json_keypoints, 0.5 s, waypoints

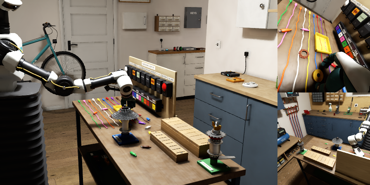R 631 -141 41, 0 0 -100, 35 94 0, 52, tips 15 13 124, 24 80 126, 6 81 125, -10 40 67, -21 39 60. Base. Camera 329 -1698 581, 23 94 -25, 97 -24 1
{"arm": {"points": [631.5, -141.3, 161.1, 618.4, -175.2, 41.2, 643.6, -107.6, 41.1], "thumb": [15.0, 13.1, 124.4], "index": [23.5, 79.8, 125.5], "middle": [6.2, 80.7, 125.2], "ring": [-9.7, 40.0, 66.5], "little": [-21.4, 38.9, 60.0]}, "base": [0.0, 0.0, 0.000]}

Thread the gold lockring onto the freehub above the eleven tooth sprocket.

{"arm": {"points": [631.3, -141.5, 137.3, 618.3, -175.3, 17.4, 643.4, -108.0, 17.2], "thumb": [15.0, 12.8, 124.5], "index": [23.5, 79.6, 125.5], "middle": [7.0, 80.2, 125.2], "ring": [-9.7, 40.1, 66.8], "little": [-21.1, 39.0, 60.5]}, "base": [-0.1, -0.2, 0.000]}
